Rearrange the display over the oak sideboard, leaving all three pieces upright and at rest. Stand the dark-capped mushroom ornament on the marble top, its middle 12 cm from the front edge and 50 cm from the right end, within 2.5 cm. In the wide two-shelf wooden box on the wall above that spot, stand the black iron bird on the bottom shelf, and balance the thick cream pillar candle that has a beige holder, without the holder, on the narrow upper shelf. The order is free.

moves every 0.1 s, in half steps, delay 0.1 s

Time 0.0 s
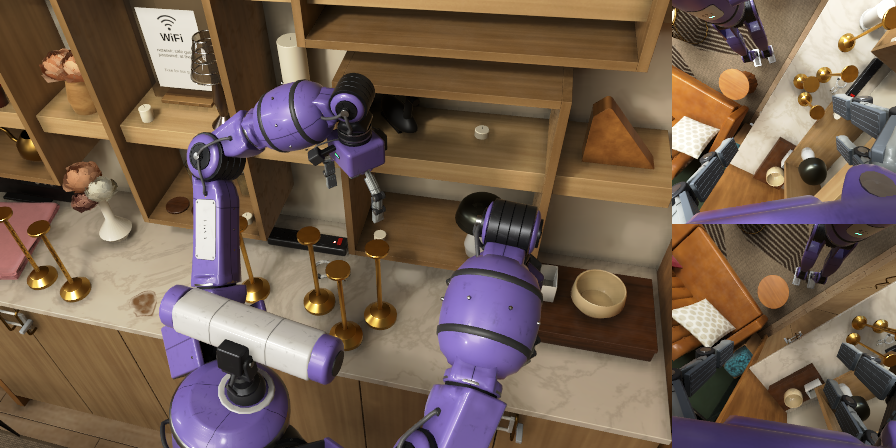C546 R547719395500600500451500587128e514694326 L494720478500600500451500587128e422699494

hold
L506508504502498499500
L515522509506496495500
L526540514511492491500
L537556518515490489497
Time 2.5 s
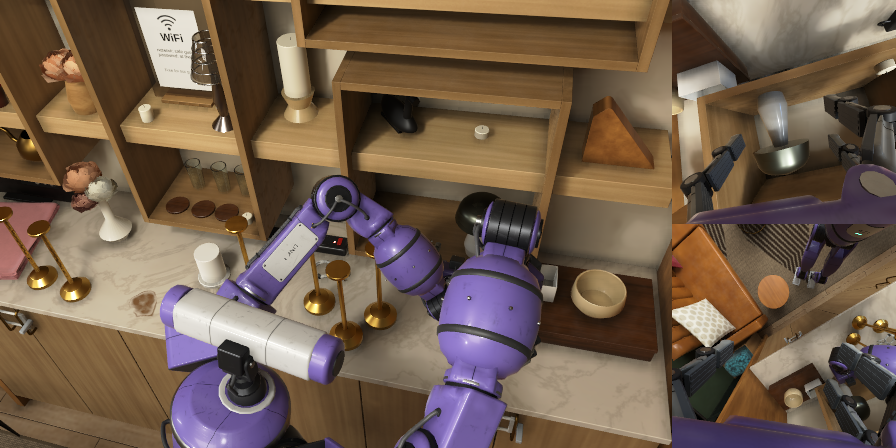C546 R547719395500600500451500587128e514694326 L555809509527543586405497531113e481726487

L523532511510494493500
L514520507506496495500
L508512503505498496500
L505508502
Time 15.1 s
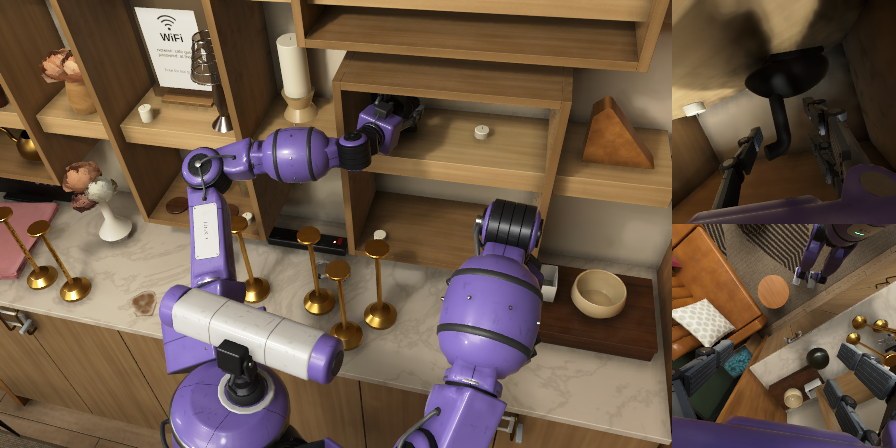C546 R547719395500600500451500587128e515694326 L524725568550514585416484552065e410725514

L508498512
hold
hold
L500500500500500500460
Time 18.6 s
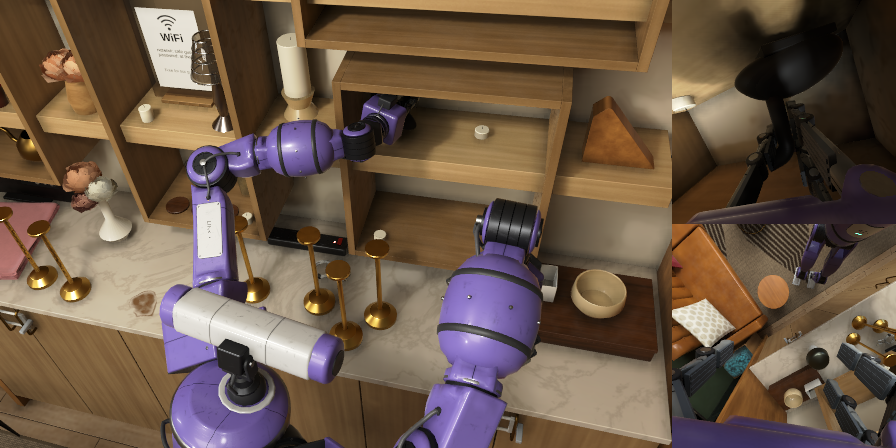C546 R547719395500600500451500587128e514694326 L525721570550513585416484552020e411724513

L473486442507500497500
L468488422507500497500
L470490406
L472494401e485488491
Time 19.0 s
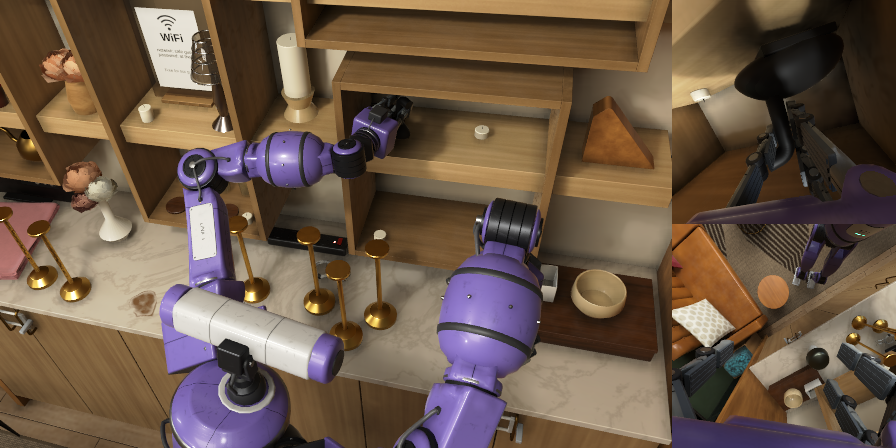C546 R547719395500600500451500587128e514694326 L519720553551508586416484551020e405725513

L473496398e493484490
L473496398e498482490
L473498398
L473500398
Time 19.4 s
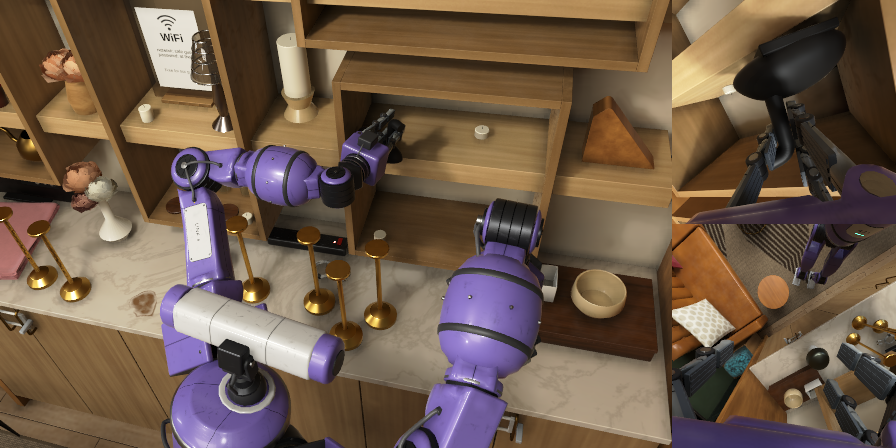C546 R547719395500600500451500587128e515694326 L513720530551508586416484552020e404722511

L483512400503498501500
L495532408501496502500
L518558434501494502500e570462481
L538580463502492504500e590470481
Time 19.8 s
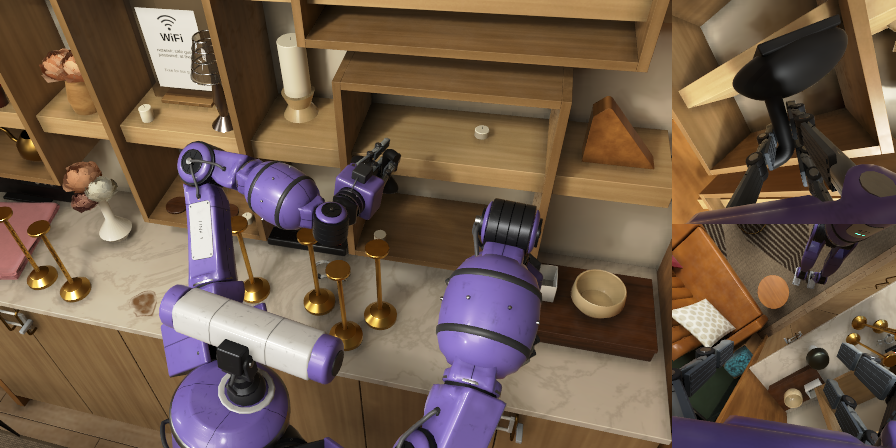C546 R547719395500600500451500587128e515694326 L511725512550508586415485550020e410716509

L549590482500490504500e601482484
L550592490499490503500e603494485
L551586492499490503500e602500482
L549590491500490504500e603496470
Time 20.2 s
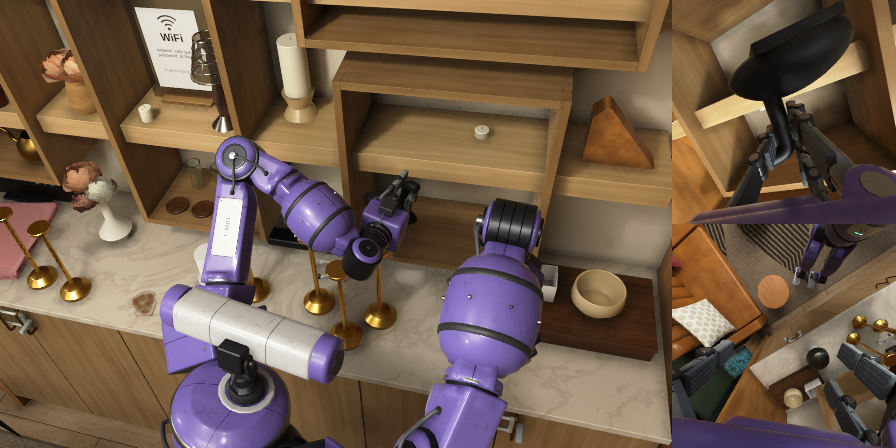C546 R547719395500600500451500587128e514694326 L522745509543509590411485544020e431712505

L549586491499492503500e599500466
L550584490499492503500e593500459
L547590492498490505500e597518462
L550586494499492503500e589538474
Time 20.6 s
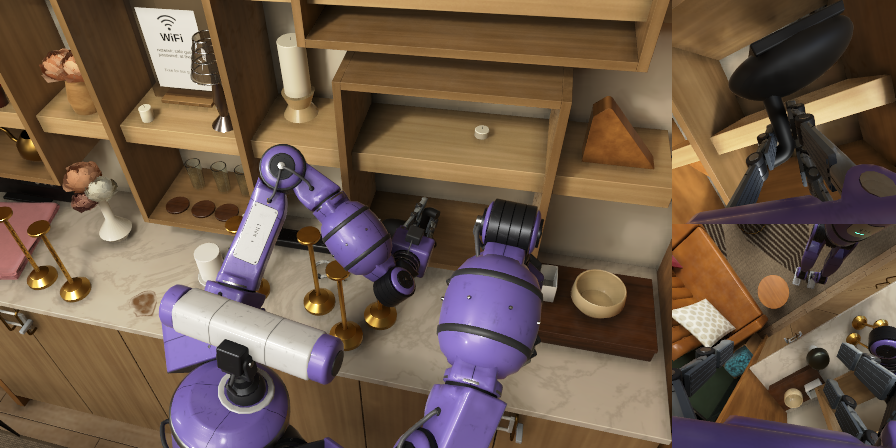C546 R547719395500600500451500587128e514694326 L533765507536511593408485537020e455713498

L550590503497492503500e582554482
L551584516500492504500e570556485
L549572535502494504500
L544566552499496503500
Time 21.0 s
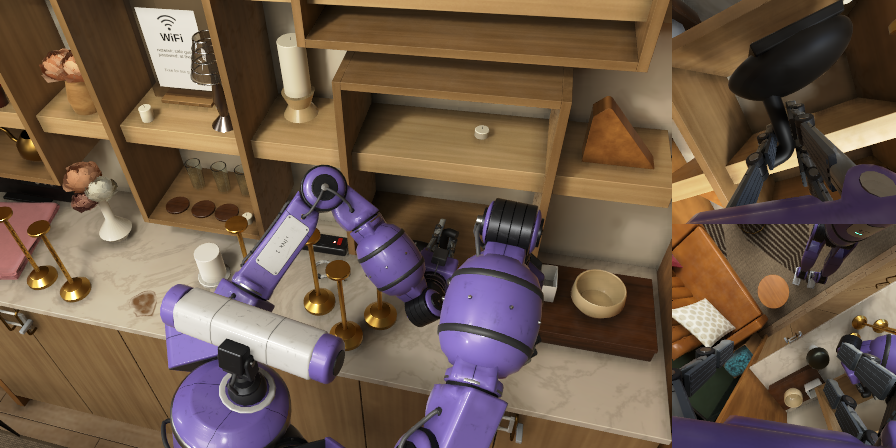C546 R547719395500600500451500587128e514694326 L546788511528512595406484530020e477728493

L540548572499498503500
L536534587
L529524597
L525518598e482532533
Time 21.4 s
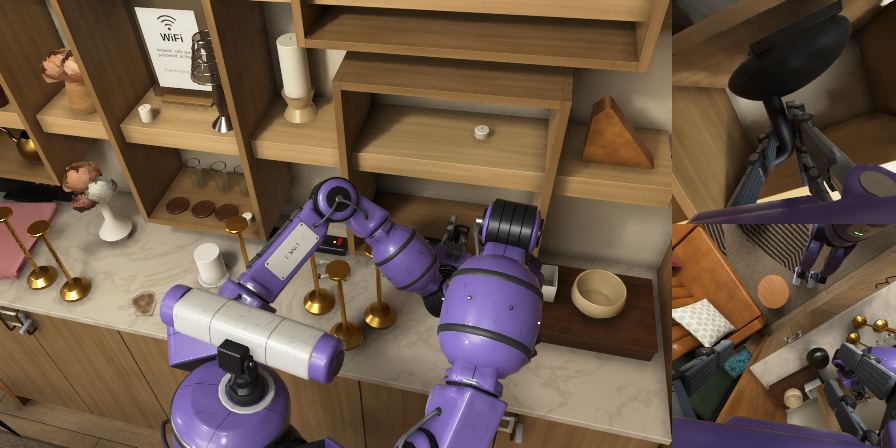C546 R547719395500600500451500587128e514694326 L555798529527513595405485529020e478737497

L523512593
L519512584
L514516560
L506522532
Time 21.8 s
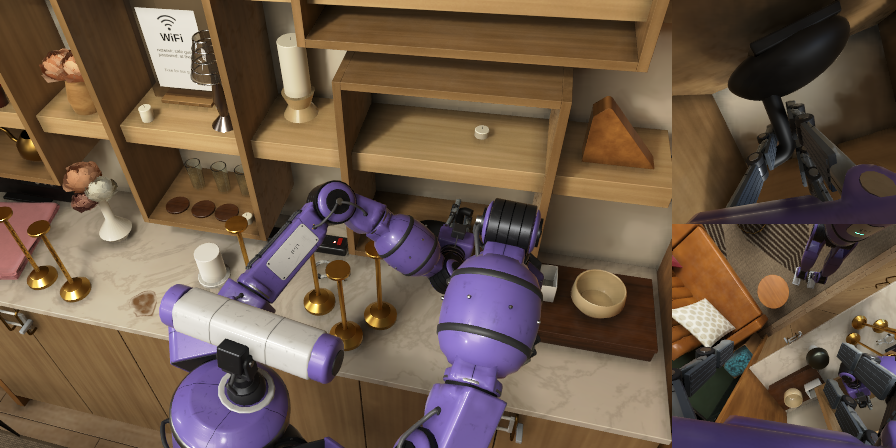C546 R547719395500600500451500587128e514694326 L560802547527512596406484529020e477744501

L501526513
L498528505
L496516506
L494510507
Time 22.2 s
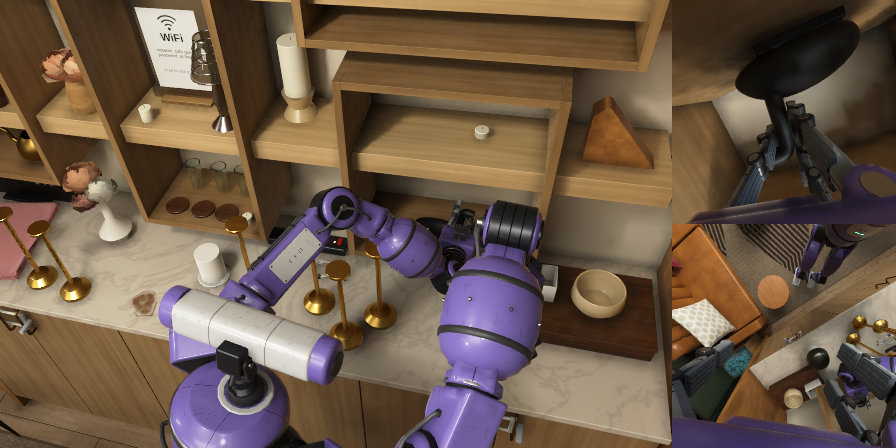C546 R547720395500600500451500587128e515694326 L561806548527512595406482529020e478746501

L492508506497498497500
L492506506
L500498500503500501500
hold
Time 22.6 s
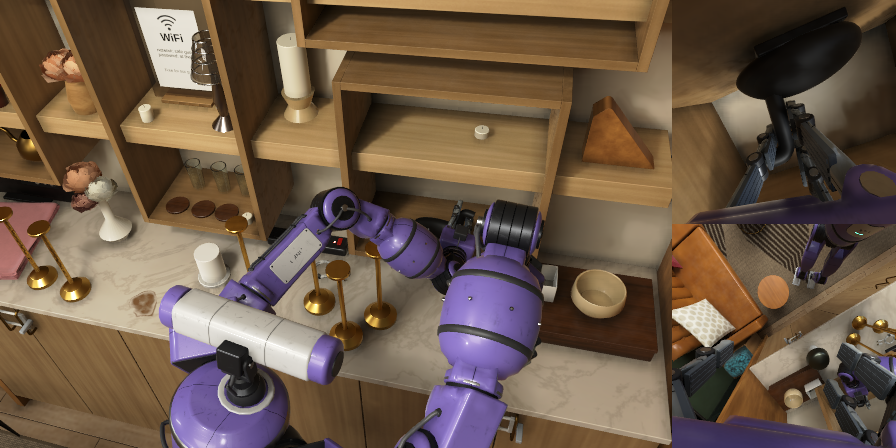C546 R547720395500600500451500587128e515694326 L561807548527511596406480529020e479747500

L499494503
hold
hold
hold
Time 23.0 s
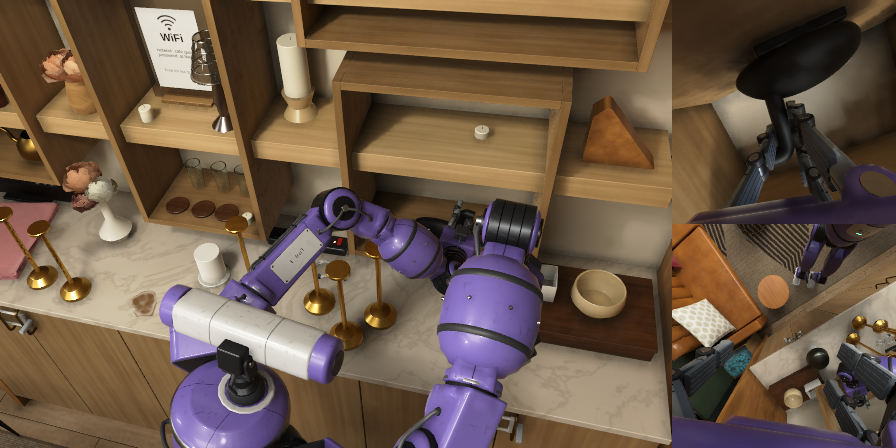C546 R547719395500600500451500587128e514694326 L561806548527511596406481529020e479747500

hold
L500498500503500501500
hold
hold
hold
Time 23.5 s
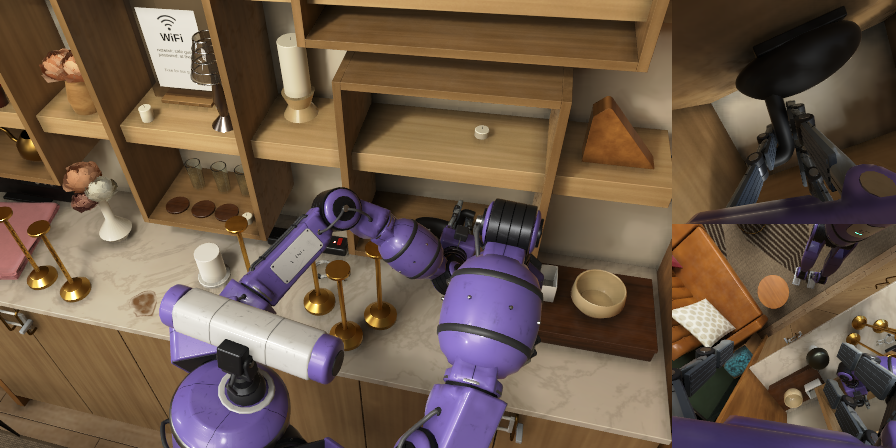C546 R547719395500600500451500587128e514694326 L561806548527511596406480528020e479747500

L500500500499500498540
L500500500499500498540
L499500498500502500540
L499500498500502500540
L500500500500500500540
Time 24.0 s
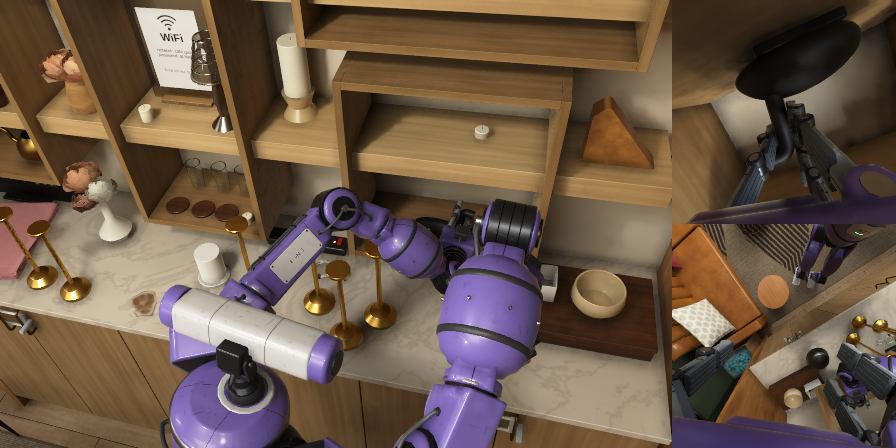C546 R547719395500600500451500587128e515694326 L561806548527512596406480529026e479747500

L502496499499500498533
hold
hold
L499498498
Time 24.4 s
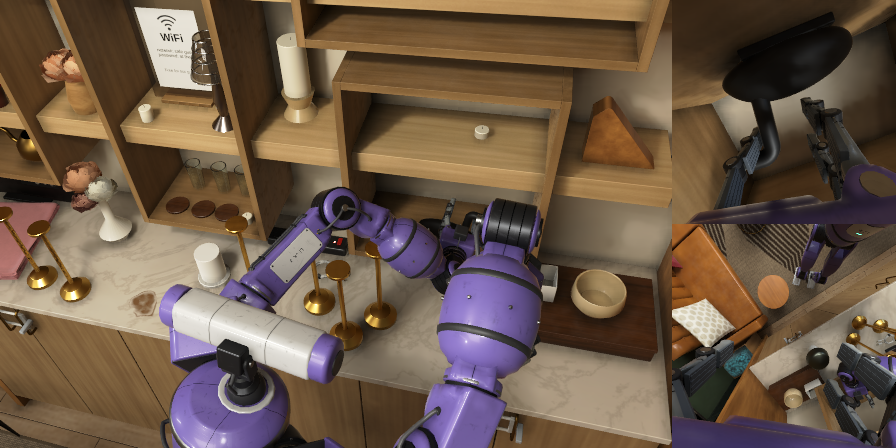C546 R547719395500600500451500587128e514694326 L561806549527512596406481529060e479747500

hold
L497498495499500498500
L490502483495498494500
L482502466493498494500
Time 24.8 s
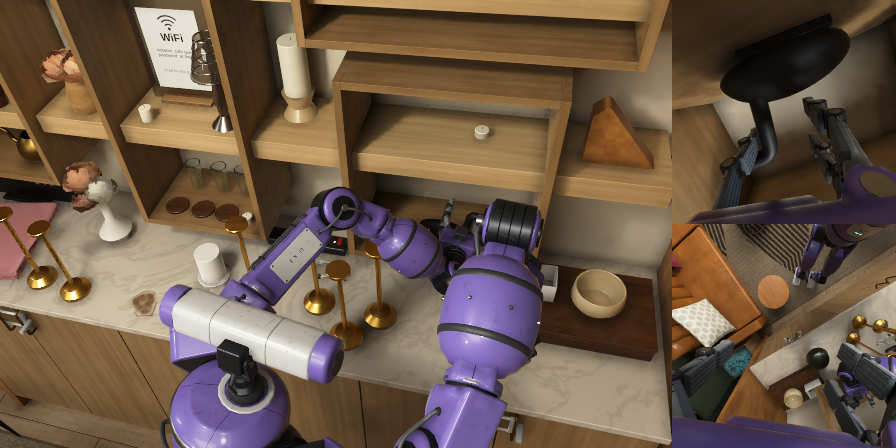C546 R547719395500600500451500587128e514694326 L561807547527512595406481529065e479746500

L478500442497500497500
L475500421
L473498409
L471490408
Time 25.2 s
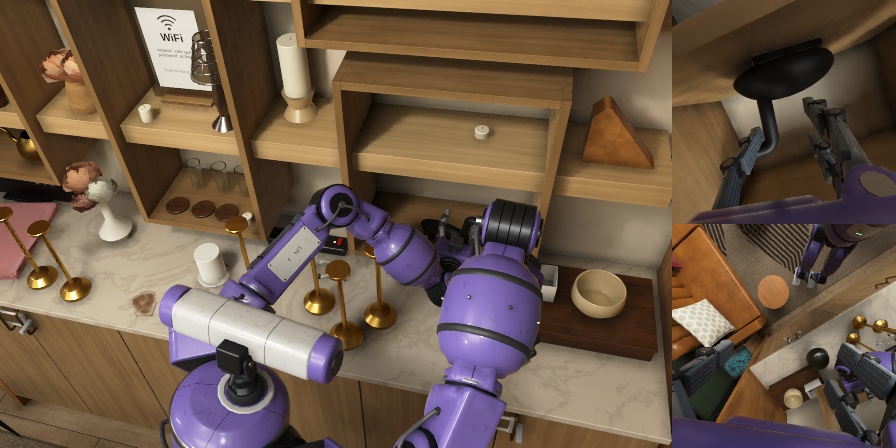C546 R547719395500600500451500587128e514694326 L556806536527514595406484529065e479744499

L464470417
L456450432
L451430450
L450420464e467426486
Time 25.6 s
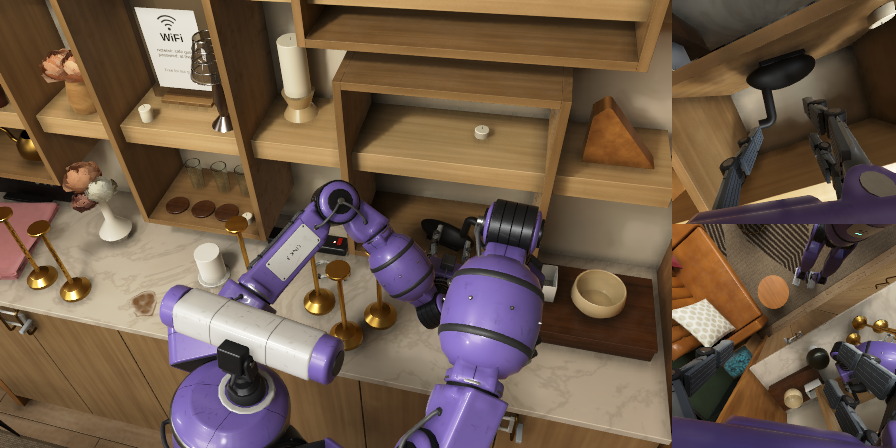C546 R547720395500600500451500587128e515694326 L548800518528514595406484530065e479737497

L448418473e461418483
L444418479
L436424490500498500500
L431424503501498497500
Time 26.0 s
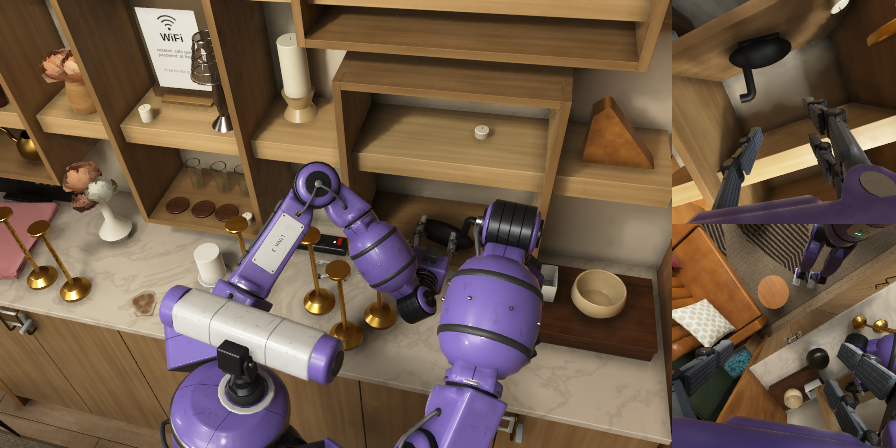C546 R547720395500600500451500587128e515695326 L537782511528514595406484530065e469721495

L424432517501496497500
L420438528501496497500
L421446539500498496500
L422450545500498496500
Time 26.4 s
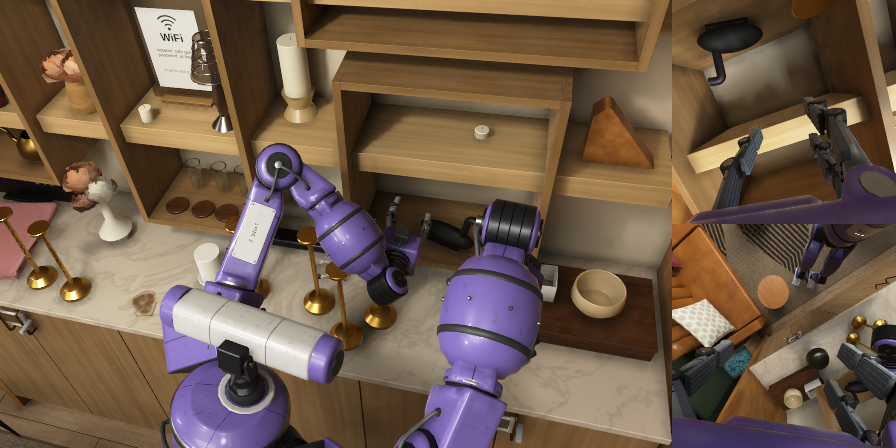C546 R547719395500600500451500587128e515694326 L518765514527513595405487529065e443712502

L422454547500498496500
L422454547500498496500
L420452546502498495500
L422452545e374562532
